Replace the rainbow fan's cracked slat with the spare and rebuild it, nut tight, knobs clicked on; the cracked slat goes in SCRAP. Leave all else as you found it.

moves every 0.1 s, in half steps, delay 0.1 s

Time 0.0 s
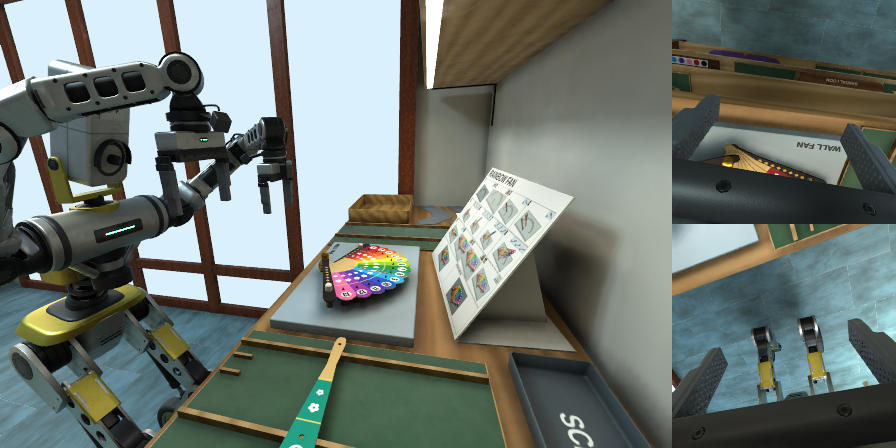C516 R441535386500600500465500406110e374498367 L458555466500600500535500594110e419514525

hold
R500496500 L500496500
R500484500e500484500 L500484500e500484500
R500468500e500466500 L500468500e500466500
R500454500e500456500 L500454500e500456500
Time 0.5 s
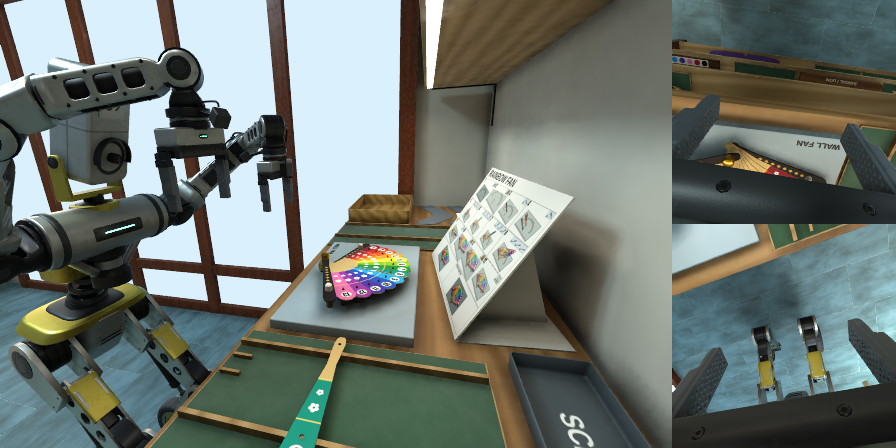C516 R441531386500600500465500406110e374495367 L458551466500600500535500594110e419511525

R500446500e502456504 L500446500e500454497
R500450500e502458504 L500448500e500454497
R500456500e500458500 L500456500e500458500
R500460500e501458498 L500460500e500458500
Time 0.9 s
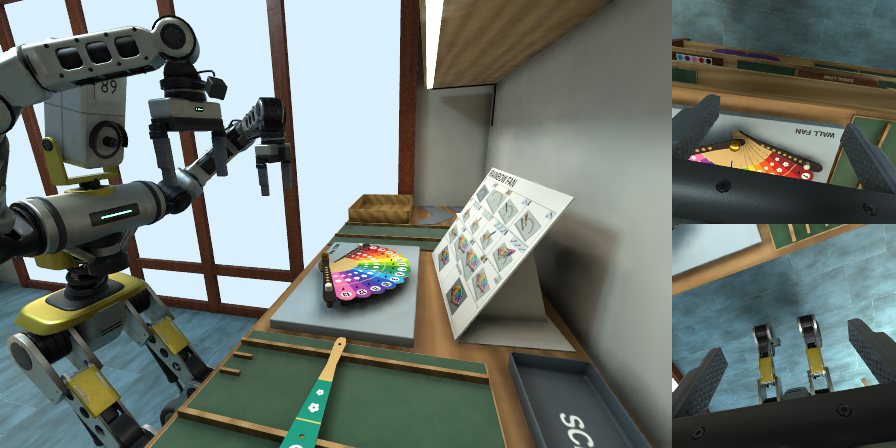C516 R441520386500600500465500406110e374485367 L458540466500600500535500594110e419501525

R500460500e500458500 L500460500e500458500
R500460500e500458500 L500460500e500458500
R500460500e500458500 L500460500e500458500
R500466500e498458496 L500466500e500462503
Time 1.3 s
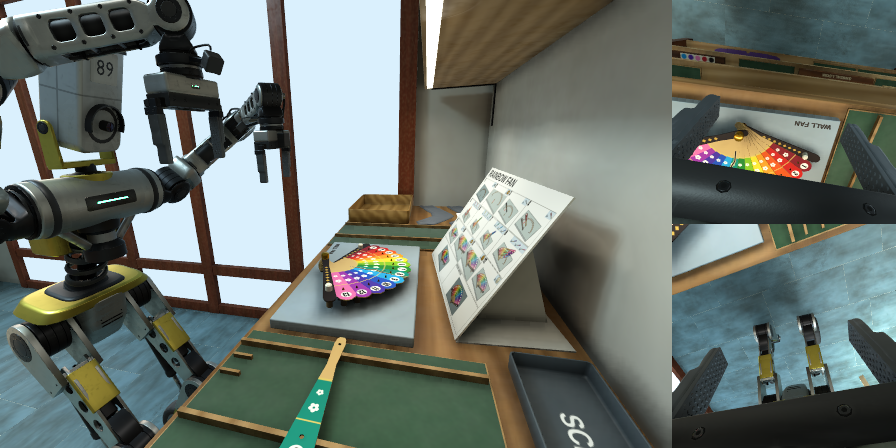C516 R441512386500600500465500406110e374476367 L458532466500600500535500594110e419492525

R500480500e497468495 L500480500e502472504
hold
hold
L500500500
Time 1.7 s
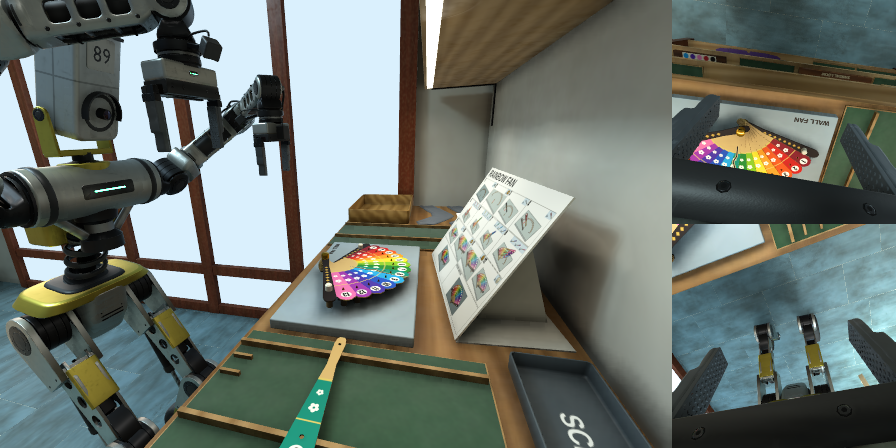C516 R441509386500600500465500406110e374472366 L458529466500600500535500594110e419488525

hold
hold
B503500504
B513500515
B526501530
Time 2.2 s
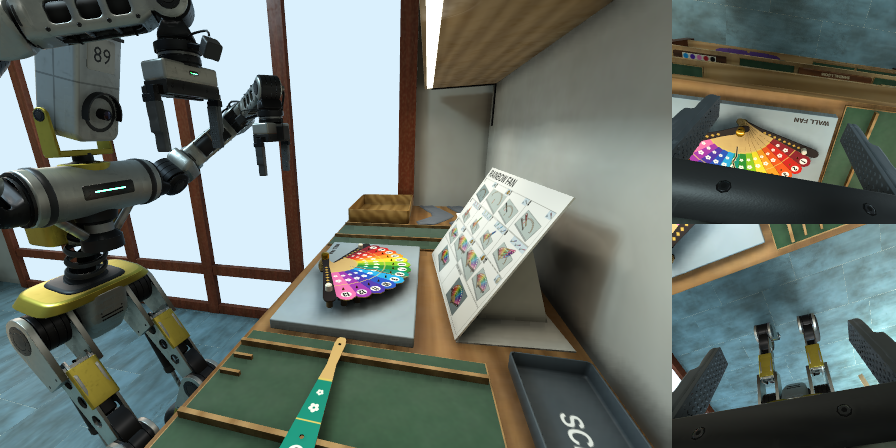C516 R442509386500600500466500406110e377472366 L459529467500600500534500594110e420488526

L504502501 B539502546
R506502502 B550502558
B557503567
L502502501 B560504571
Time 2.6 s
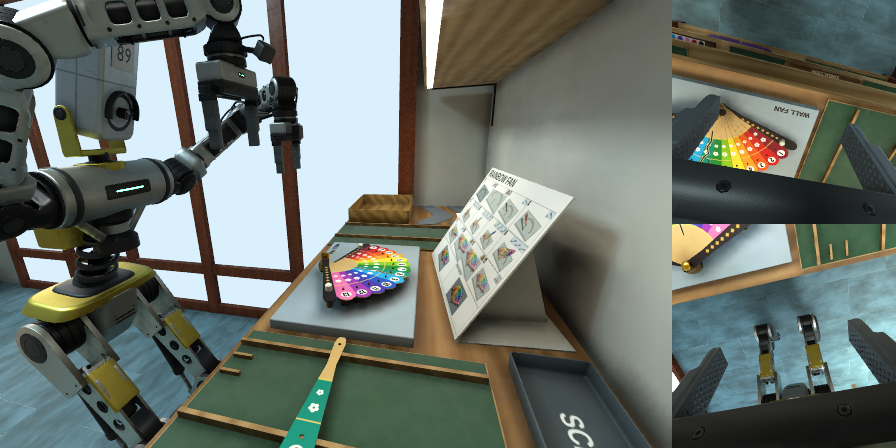C516 R466509397500600500480500402110e407472368 L471529479500600500520500598110e424488532

B560504570
B556503566
B549503558
B539502547
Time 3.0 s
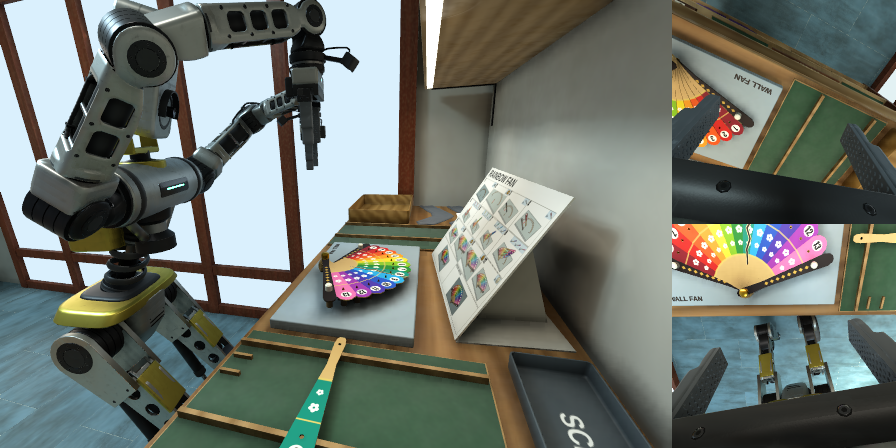C516 R497509417500600500500500400110e444473377 L485529499500600500500500600110e428489541

B527501532
R497498497 B513501516
R497498495 L498496496
hold
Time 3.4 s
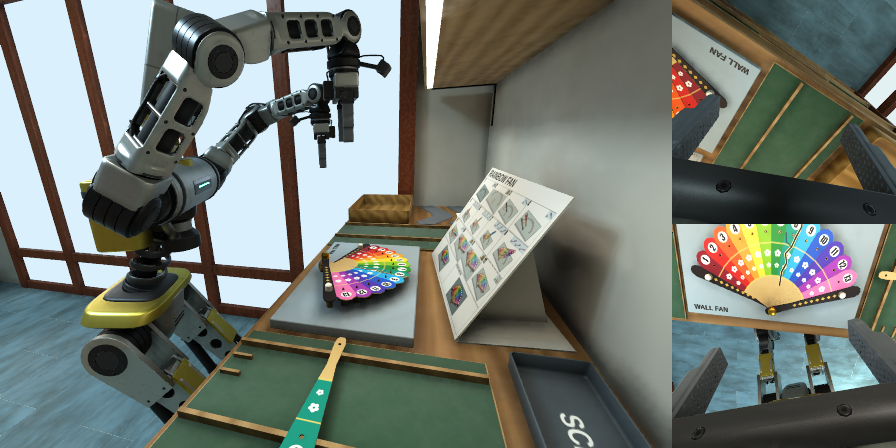C516 R508509427500600500508500400110e455473381 L489529508500600500492500600110e428489544

hold
hold
hold
hold
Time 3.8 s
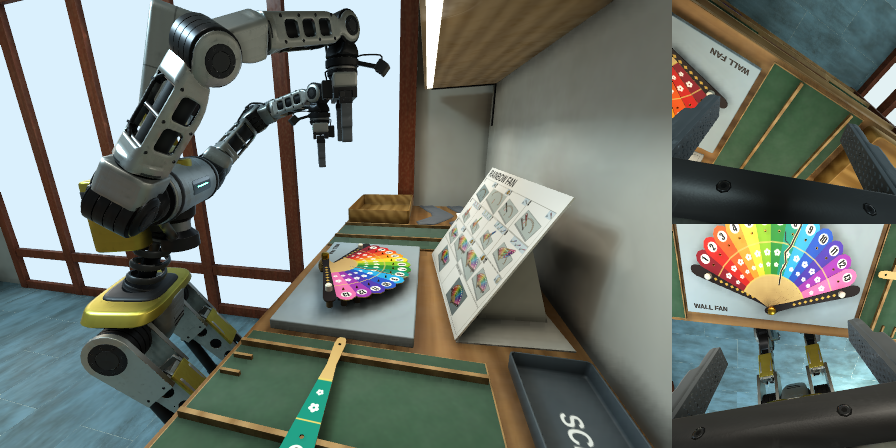C516 R507509427500600500508500400110e454472381 L489529507500600500492500600110e428488544

R496518489500508500493 L499504492500508500500
R492542478500518500480e502502454 L501510483500518500493
R488564461500526500500e502506433 L502514473500528500500
R486578454500532500485e505514423 L502518467500534500489
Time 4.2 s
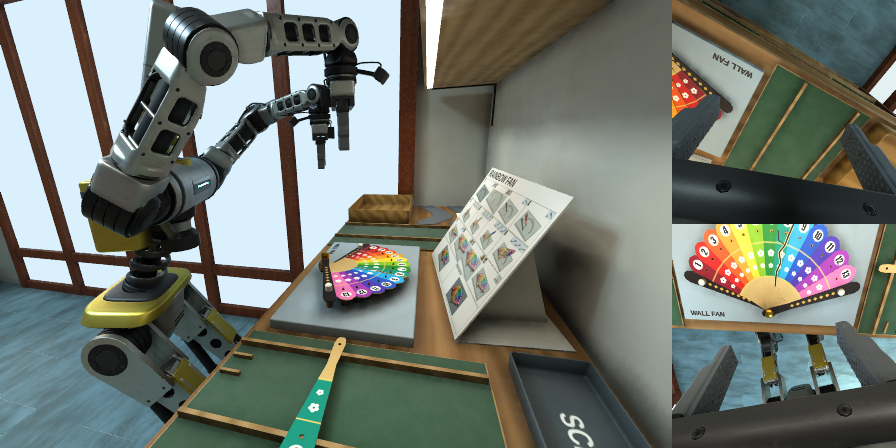C516 R505517422500600500497500400090e454473373 L489531504500600500504500600103e430489544

R483586449500536500500e509526416 L500520463500536500500
R481590448500538500486e506528421 L501522462500538500495
R483592446500540500500e504532427 L502520460500540500500
R481592448500540500486e503534434 L501520462500540500495
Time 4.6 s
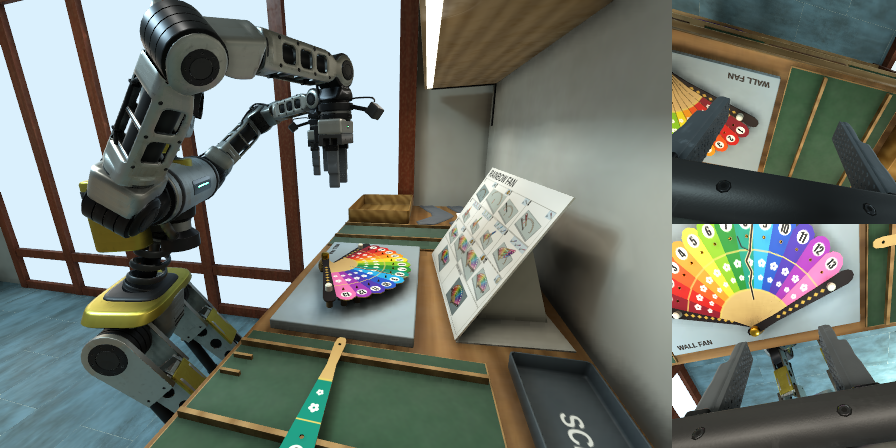C516 R502536411500600500469500405061e456479356 L489535496500600500532500595094e434489541

R481592448500540500500e507544433 L501520462500540500500
R483592446500538500486e510554432 L501522462500540500495
R484594447500538500500e509560434 L502522460500538500500
R483592449500538500492e505560441 L502522460500538500496
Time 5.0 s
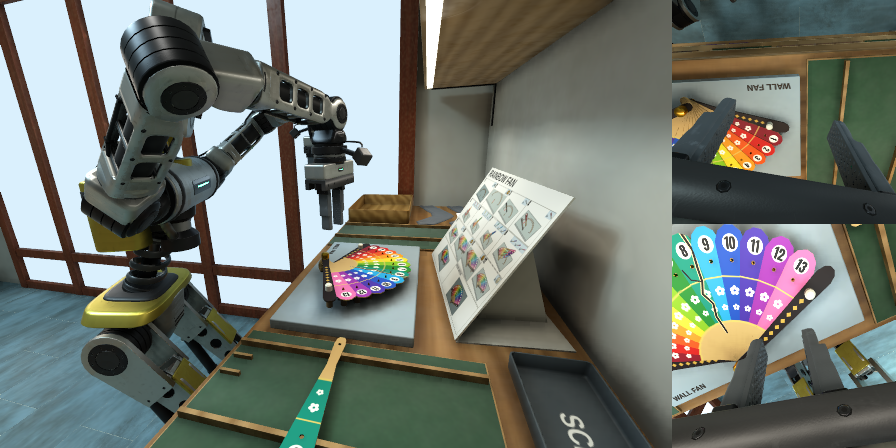C516 R498556400500600500443500418033e457489342 L489540488500600501558500582084e439490538

R485586459500532500500e504558451 L501520462498540499500
R489580470500524500500e507552467 L501520462500540500495
R496564483500512500500 L503522463500540500500
R498544493 L501522462500540500495
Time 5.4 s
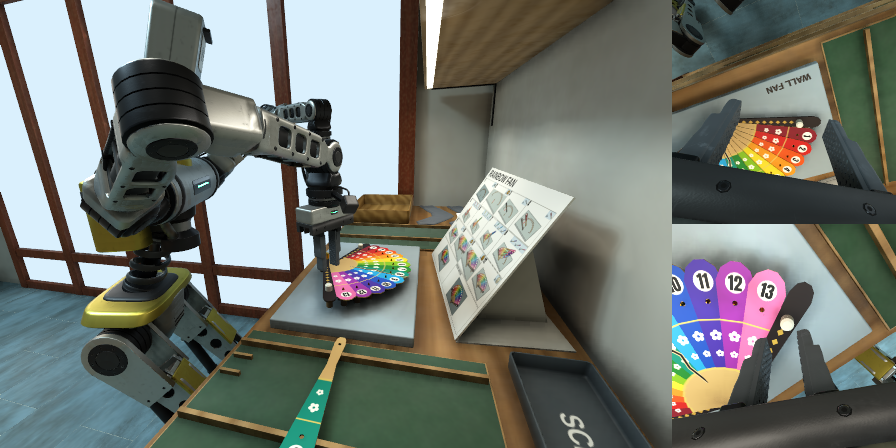C516 R496573393500600500430500429025e459500334 L490544479500600501579499561075e444491535

R500520500500500500500e505514497 L501522462499538502500
R500506500e503510497 L501520462500538500496
L502520460500540500500
L501522462498540499495
